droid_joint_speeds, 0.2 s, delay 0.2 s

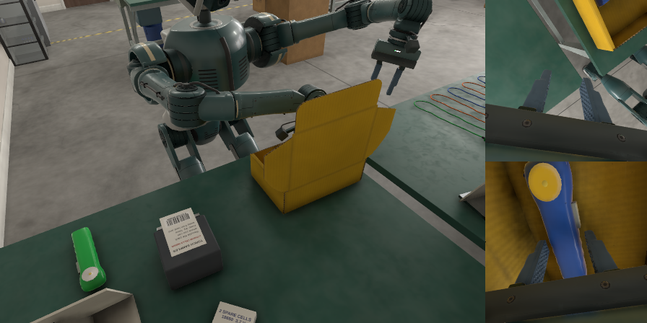R joints 97 5 -99 79 -92 82 -10, 505 37 842, 18 -2 -98, -98 11 -18, 50. L joints 113 55 -94 83 116 -100 -21, 486 293 1002, -2 -26 -96, -80 -57 17, 40. Torso joints 265. Base. Camera 969 -479 1441, -65 41 -64, 56 83 -5

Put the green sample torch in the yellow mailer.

[0.24, 0.57, 0.16, 0.63, 0.16, 0.19, 0.46, 0.52, 0.00, -0.01, 0.00, 0.00, 0.00, 0.00, 0.01, 0.63, 0.000, 0.000, 0.000, 0.00]
